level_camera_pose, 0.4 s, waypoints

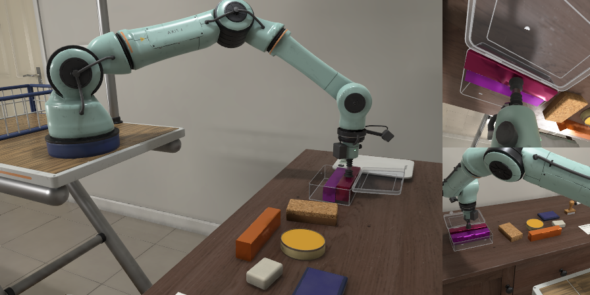R 321 347 920, 0 100 1, 23 1 -97, 0. Camera 395, -1 27 96, 100 3 0
R580587480500600501523501403000

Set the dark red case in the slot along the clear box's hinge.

R580588480
